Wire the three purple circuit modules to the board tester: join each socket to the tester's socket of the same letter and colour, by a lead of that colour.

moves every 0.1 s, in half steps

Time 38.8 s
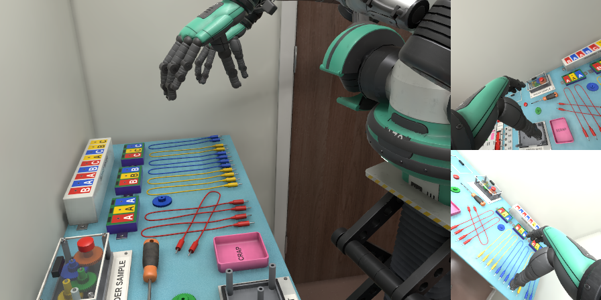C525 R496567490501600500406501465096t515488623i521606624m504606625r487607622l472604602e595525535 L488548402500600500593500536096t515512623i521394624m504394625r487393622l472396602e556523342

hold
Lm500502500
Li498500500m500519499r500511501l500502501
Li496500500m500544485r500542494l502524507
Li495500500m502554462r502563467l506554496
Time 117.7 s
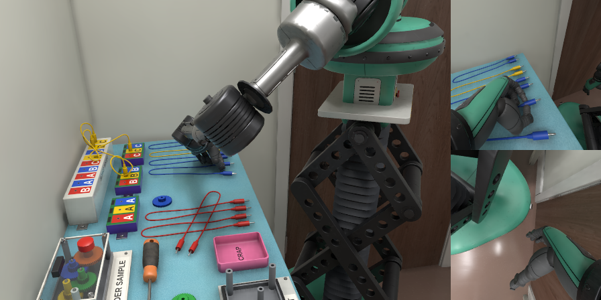C525 R614724530564573476436568535096t515488623i521606624m504606625r487607622l472604602e611589542 L493637500545589506514500401001t518467606i519445608m507456570r490460562l479460556e498563400

Lm500500497r500500497l500500498
Lm500500497r500500497l501499498
Lm500500497l500499498
hold
Lm500500497r500499498l500499498
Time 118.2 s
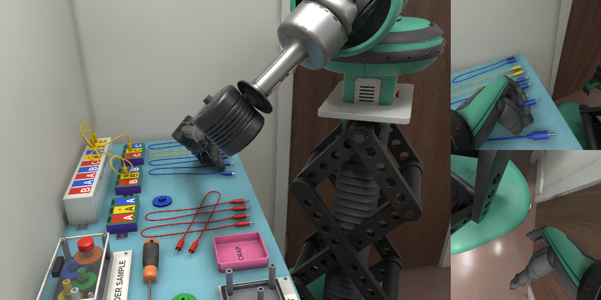C525 R614724531564573476436568535096t515488623i521606624m504606625r487607622l472604602e611589542 L493637500545589506514500401001t518467606i519445608m507456566r490460559l478459553e498563400

Lt500498499
Li501505497m500499498
Lt500496498i501506497r499499499l500500499
hold
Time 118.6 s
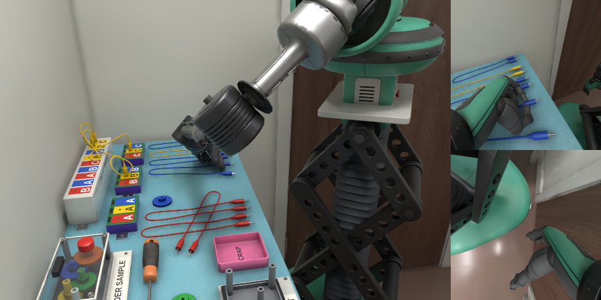C525 R614724531564573476436568535096t515488623i521606624m504606625r487607622l472604602e611589542 L493637500545589506514500401001t518466606i519445608m507455563r490459557l478458552e498563400

Lm500500499r500499499
Li501507497r500498499
hold
Lt500497499i501505498r500499500
Lt500499499i500502499r500501500
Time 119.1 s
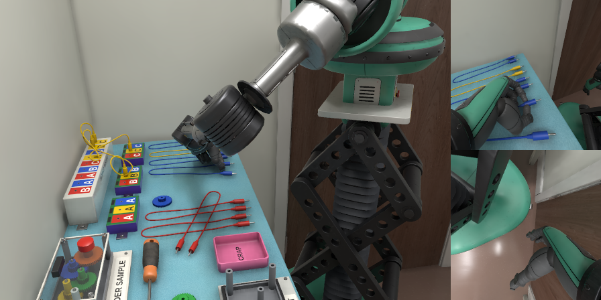C525 R614724531564573476436568535096t515488623i521606624m504606625r487607622l472604602e611589542 L493637500545589506514500401001t518466606i519445608m507455563r490457556l478458551e498563400

Lt500501500i500499500
Li500499500r500501500
Lt500502500i500498499
Lt500503500i500498499
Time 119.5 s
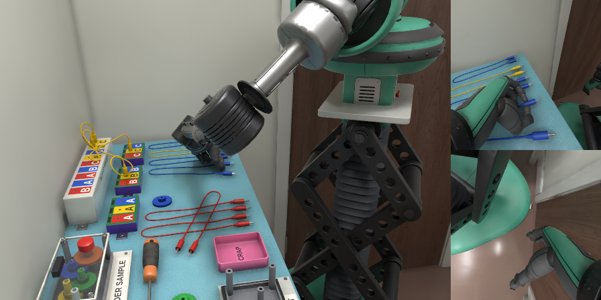C525 R614724531564573476436568535096t515488623i521606624m504606625r487607622l472604602e611589542 L493637500545589506514500401004t518468606i519443608m507455563r490458556l478459551e498563400

Lt500503500i499497499
Lm500500501r500500501l500500501
Li500498500
L502502500m500500501
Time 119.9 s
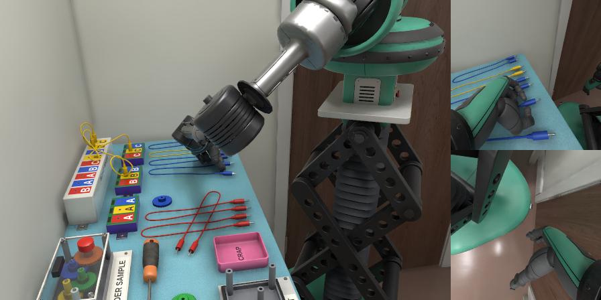C525 R614724530564573476436568535096t515488623i521606624m504606625r487607622l472604602e611589542 L493637500545589506514500401008t518470606i519440607m507455563r490458557l478459552e498563400

L502504500
hold
hold
Lt499495500i499505500m499501511r500502509l501502508
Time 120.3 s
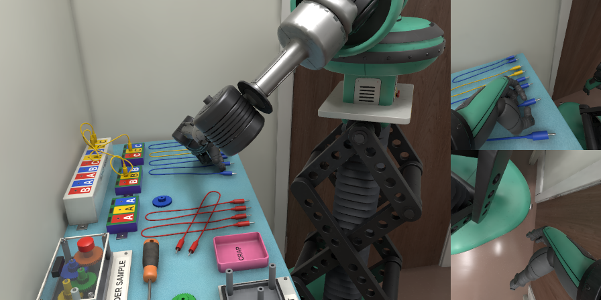C525 R614724531564573476436568535096t515488623i521606624m504606625r487607622l472604602e611589542 L493637500545589506514500401008t518470606i519440608m507455564r490458558l478459552e498563400

hold
Li500504500
Lt500501500i500501500
Lt500499499i501502499m500500499r500499499l500500499
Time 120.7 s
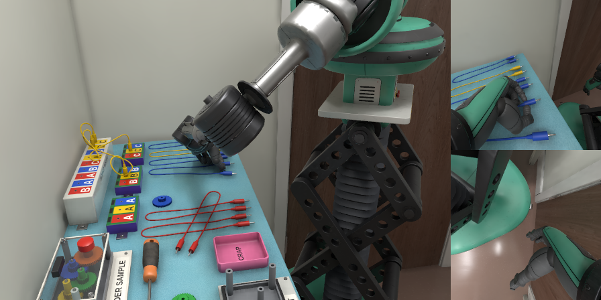C525 R614724531564573476436568535096t515488623i521606624m504606625r487607622l472604602e611589542 L493637500545589506514500401002t518467606i519443608m506456574r490460566l479461560e498563400

Lt500496498i501505497m500500497r500500497l500500497
Lt500494498i501506497
Lm500500497r500500497l501499497
Lt500494498i501506498m500500497r500500497
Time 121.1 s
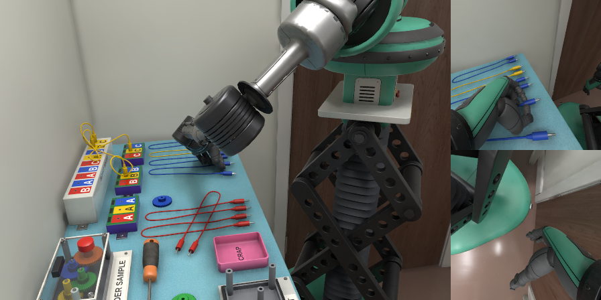C525 R614724530564573476436568535096t515488623i521606624m504606625r487607622l472604602e611589542 L493638500545589506514500401001t518466605i519444607m506456571r490460563l479460557e498563400

L500502500m500500497r500500497l501499498
Li501507497m500500497r500500497l500500498
Lm500500497l500500498
Lm500500497r500499497l500500498
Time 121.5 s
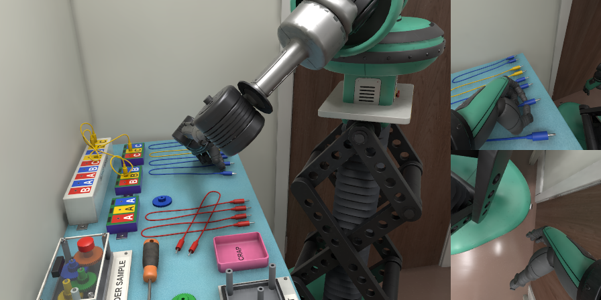C525 R614724531564573476436568535096t515488623i521606624m504606625r487607622l472604602e611589542 L493637500545589506514500401000t518466606i519444607m506456566r490460559l479459553e498563400

L500496498
L500486498500500502500m500499497l500499498
L496468496499500508500t500495498i501505498r499499499
L494452494499500516500t500497499i500503499
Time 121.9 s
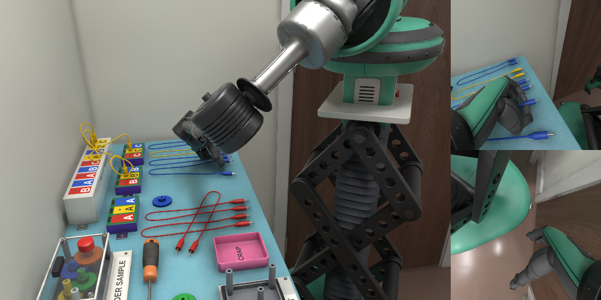C525 R614724531564573476436568535096t515488623i521606624m504606625r487607622l472604602e611589542 L492633499541591506514500401001t518466606i519444608m506455563r490459557l478459551e498562399

L487438483500502526500t500498499m500500501r500498500
L476426470500502536500r500499501l500500501e489444451
L461424455499502542500t501497498i501504497
L448428444499502546500t501496498i501505497r500500499
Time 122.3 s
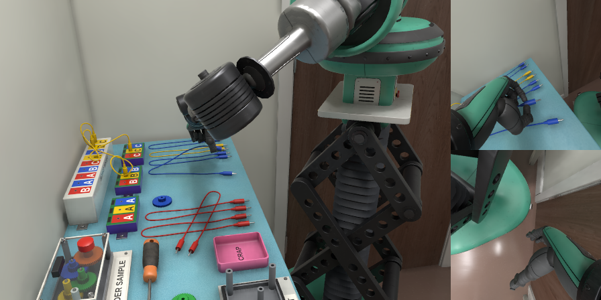C525 R614724531564573476436568535096t515488623i521606624m504606625r487607622l472604602e611589542 L485619492515599505512503401001t518466606i519444608m506455564r490458558l478458552e496551388

L440438436499504550500t500495498i501506497m500500499l500500499
L434448432497504552500t500494497i501506497r500499499
L431460427497504550500i501507496
L427468427499502550500
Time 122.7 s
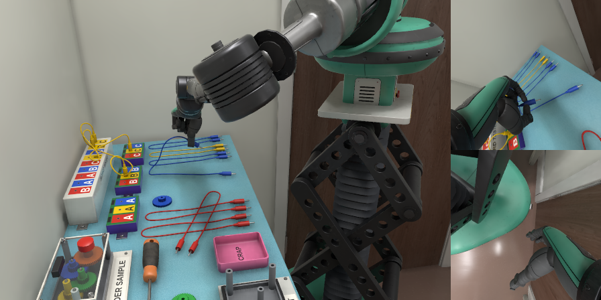C525 R614724531564573476436568535096t515488623i521606624m504606625r487607622l472604602e611589542 L472609479483598504509505401001t518466606i519444608m506455563r490457556l478458551e501539376

L425476425499502550500t501495498i501505497r500500499
L425484425499502552500t501496498
L425490427499502550500t500498499i500503499
L428498433499502546500m500500501r500500501l501500501
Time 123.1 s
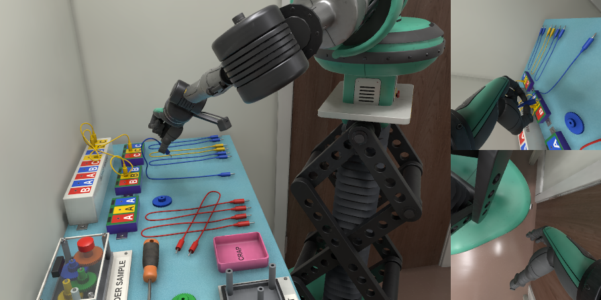C525 R614724531564573476436568535096t515488623i521606624m504606625r487607622l472604602e611589542 L453604462445584504504507400001t518466606i519444608m506455563r490457556l478458551e508529367

L432502439497502542500m500500502r500501502
L441508448498502538500i501504498
L449510457498502534500i501503498
L453512459498502532500i501504498l500501501e512516495
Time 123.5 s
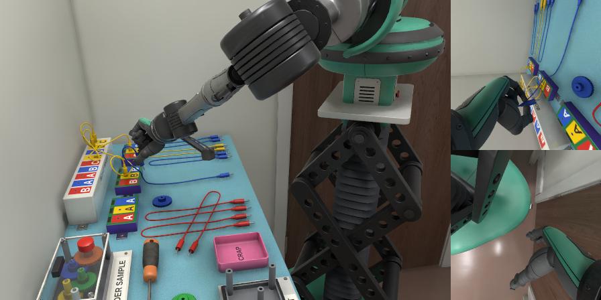C525 R614724530564573476436568535096t515488623i521606624m504606625r487607622l472604602e611589542 L441605452427569503501506400001t518466606i519444608m506455565r490458558l479459552e511528365

L454518463500502530500i500503498m500500501e512530499
L454532463500502532500r500500501
L458538469500502532500
L473546480498502526500
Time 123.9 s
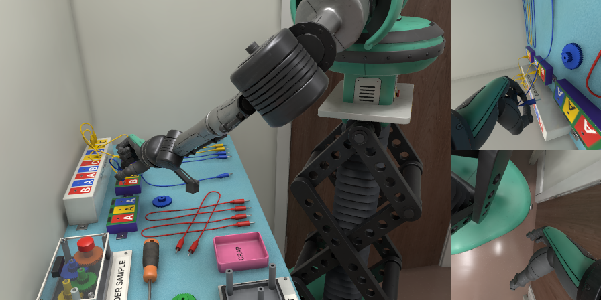C525 R614724530564573476436568535096t515488623i521606624m504606625r487607622l472604602e611589542 L430612444413549505498506400001t518466606i519444608m506456566r490458559l478460553e514537365

L485544491499502520500
L494534498499502512500t501498499
L500522500
L502510502500500502500
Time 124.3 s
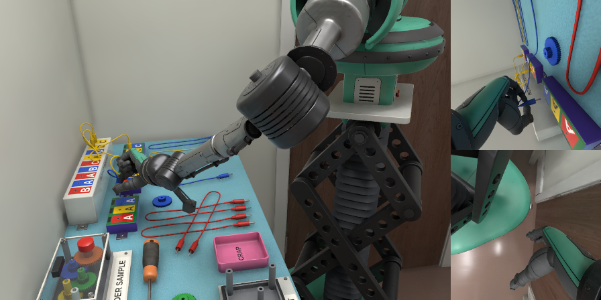C525 R614724530564573476436568535096t515488623i521606624m504606625r487607622l472604602e611589542 L429617443410543505497505400001t518466606i519444608m506456566r490458559l478460553e516545367

hold
L500500500
hold
hold
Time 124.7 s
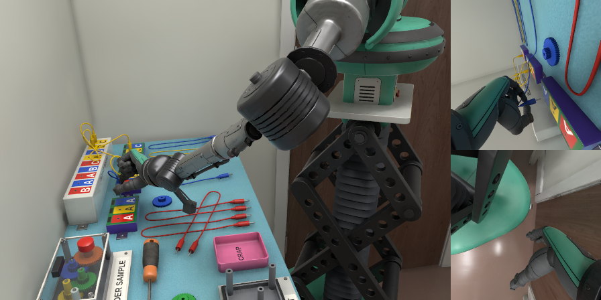C525 R614724531564573476436568535096t515488623i521606624m504606625r487607622l472604602e611589542 L429618444410543505497505400001t518466606i519444608m506456566r490458559l478460553e516546367

hold
L500504498
L500510496
L502510498
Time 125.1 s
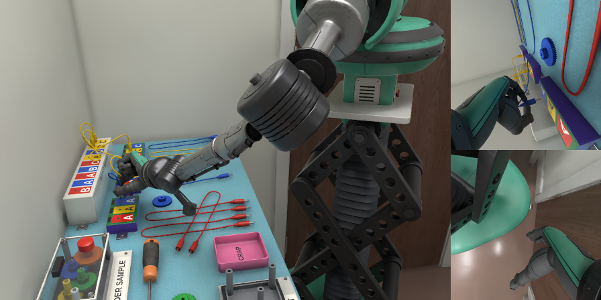C525 R614724531564573476436568535096t515488623i521606624m504606625r487607622l472604602e611589542 L429619443410543505497505400001t518466606i519444608m506456566r490458559l478460553e516546368

L500508500
L500508500
L500510500
hold
